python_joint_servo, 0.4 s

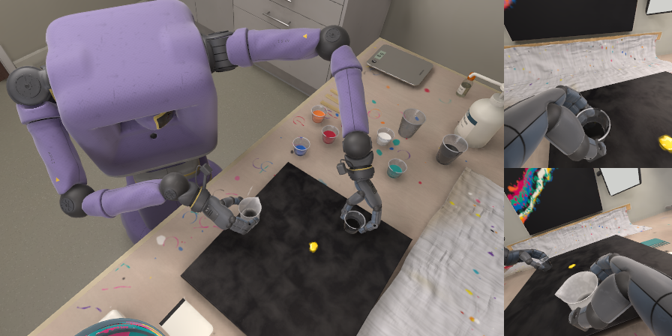R joints 63 1 -63 93 -159 51 -85, 548 191 78, -6 84 -53, 100 6 -1, 49, tips 18 7 106, 26 71 107, 7 71 107. L joints -44 115 34 89 82 -17 78, 662 452 70, 30 -49 -82, -84 -54 1, 40, tips 16 -8 106, 26 -64 107, 7 -64 107. Torso joints 181. Camera 968 53 889, -55 20 -81, 33 95 1
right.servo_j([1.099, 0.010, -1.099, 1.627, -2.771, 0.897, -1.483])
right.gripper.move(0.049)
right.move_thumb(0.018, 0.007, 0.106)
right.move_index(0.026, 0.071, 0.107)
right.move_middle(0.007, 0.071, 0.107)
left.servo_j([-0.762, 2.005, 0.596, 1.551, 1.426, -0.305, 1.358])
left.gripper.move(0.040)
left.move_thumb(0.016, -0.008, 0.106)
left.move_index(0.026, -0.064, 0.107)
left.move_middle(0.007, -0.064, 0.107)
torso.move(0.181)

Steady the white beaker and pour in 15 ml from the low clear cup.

right.servo_j([1.100, 0.010, -1.099, 1.626, -2.770, 0.896, -1.483])
right.gripper.move(0.034)
right.move_thumb(0.018, 0.012, 0.106)
right.move_index(0.026, 0.068, 0.106)
right.move_middle(0.007, 0.069, 0.106)
left.servo_j([-0.787, 2.016, 0.593, 1.538, 1.403, -0.284, 1.384])
left.gripper.move(0.025)
left.move_thumb(0.017, -0.013, 0.106)
left.move_index(0.026, -0.061, 0.106)
left.move_middle(0.007, -0.062, 0.106)
